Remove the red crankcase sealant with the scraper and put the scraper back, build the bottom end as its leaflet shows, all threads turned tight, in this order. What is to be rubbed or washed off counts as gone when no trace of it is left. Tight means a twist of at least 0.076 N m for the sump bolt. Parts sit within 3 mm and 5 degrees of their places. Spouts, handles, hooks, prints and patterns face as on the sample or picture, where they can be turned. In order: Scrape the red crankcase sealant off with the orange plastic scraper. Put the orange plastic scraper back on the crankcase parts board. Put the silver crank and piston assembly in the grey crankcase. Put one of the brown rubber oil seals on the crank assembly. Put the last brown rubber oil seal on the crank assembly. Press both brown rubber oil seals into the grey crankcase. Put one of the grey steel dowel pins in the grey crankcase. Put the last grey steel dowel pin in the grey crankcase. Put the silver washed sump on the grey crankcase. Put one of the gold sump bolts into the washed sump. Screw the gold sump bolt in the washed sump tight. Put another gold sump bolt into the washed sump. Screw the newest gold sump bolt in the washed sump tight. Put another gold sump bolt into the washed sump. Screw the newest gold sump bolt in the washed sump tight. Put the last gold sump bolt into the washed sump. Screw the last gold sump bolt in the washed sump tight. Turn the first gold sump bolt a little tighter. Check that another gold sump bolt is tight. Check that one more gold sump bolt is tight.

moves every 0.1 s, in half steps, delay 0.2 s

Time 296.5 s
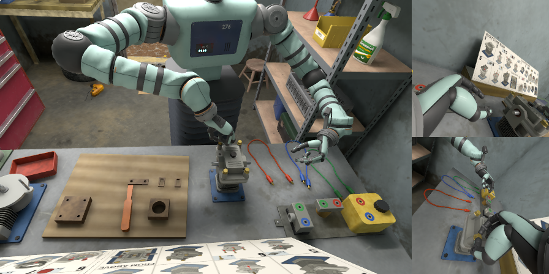C547 R517630366499600501578501438002t515529589i516550592m506537558e426569374 L576632359404526490490500600012t513478604i513444605m505463562e619624460

R500498504497618501500
R500498504498608503500t500503499i500495498m500500499
R500496504498592503500t499500500i500501500m500500502
R498496503496564503500t500499500m500500502
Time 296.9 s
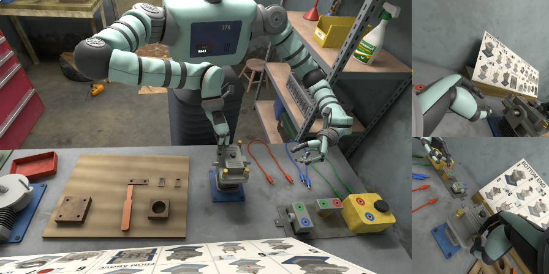C547 R516630367501600501504501400002t515529589i516549592m506537555e446564370 L576632359404526490490500600012t513478604i513444605m505463562e619623460

R499498502499528502500t500498500i500502500
Rt501497501i500503500
R496496503499500502500
R496496503t500498500
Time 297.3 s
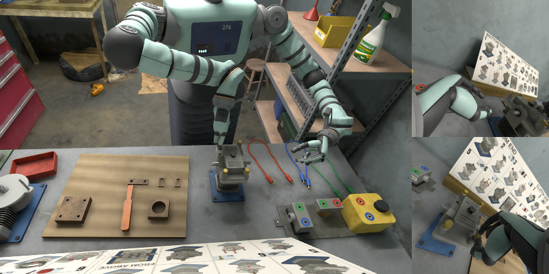C547 R517630367500600500475500403004t515527589i516551592m506537557e455560370 L576632359404526490490500600012t513478604i513444605m505463562e619623460

Rt500499500i499502500m500500502
R499498502500478500500m500500504
R499498502501444498500t500500501
R496498500503416499500m500500503
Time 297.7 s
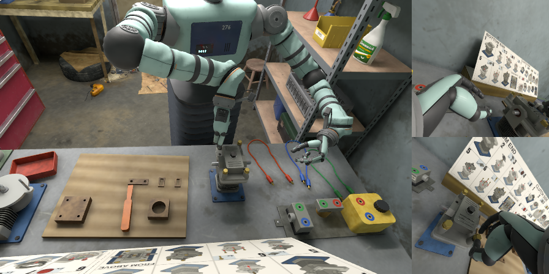C547 R517630367500600500478500403007t515525589i516554592m506537558e454561370 L576632359404526490490500600012t513478604i513444605m505463562e619623460

R494498499500396500500t500499501
R497498498499384497500
R500498500501382498500e406516525
R502496501501386498500
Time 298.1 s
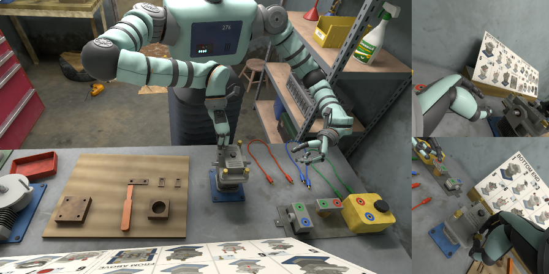C547 R517631366499600501553501415008t515525590i515555592m506536562e432571372 L576632359404526490490500600012t513478604i513444605m505463562e619623460

R502496501499394497500m500500501
R500496500499400497500
R501496498501402498500e498522499
R503496499502404497500t500502500i500498500
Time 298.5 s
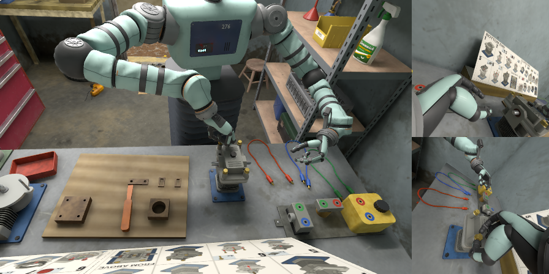C547 R517631367498600500596502471009t515524591i515555592m506536562e423569375 L576632359404526490490500600012t513478604i513444605m505463562e618623460

R503496502502408497500t500505500i500495500
R503494504501416498500i500495500
R500496504501472498500i500494500
R499498502500540500500i501494500
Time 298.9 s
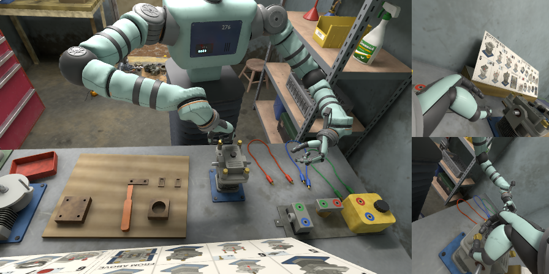C547 R517630366499600500588500547003t515528591i515551592m506536563e429577373 L576632359404526490490500600012t513478604i513444605m505463562e619623460

R496498503499580502500t499498499i500499499
R495498502498596499500t500502498i501496497m500500499
R495498502498600499500t501506496i502492494m500500497e484474507
R496498503500600500500t501508496i502490494
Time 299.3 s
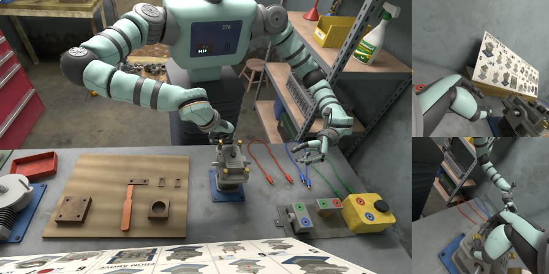C547 R517631366499600500600501500003t514527590i515550592m506536562e423571375 L576632359404526490490500600012t513478604i513444605m505463562e619623460

R496498503500600500500m500500497
R497498505498608499500t501508497i502489494m500500497
R497498505498616499500i502489494
R499496506498618499500m500500497
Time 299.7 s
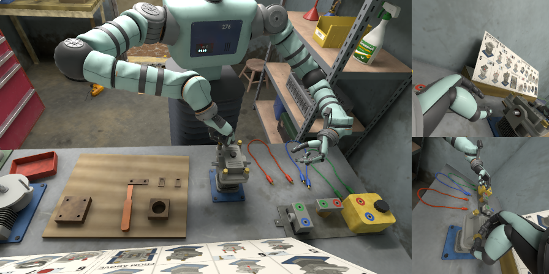C547 R517631366499600501578502438002t515529589i516549592m506537559e428571373 L576632359404526491490500600012t513478604i513444605m505463562e618623460

R500496504497614501500t501505498i497492496m500500499
R500496504496600503500t500501499i500497499m500500501e611452491
R498496503496572503500t500499500i502500500
R498496503499508502500t500498500i502501500
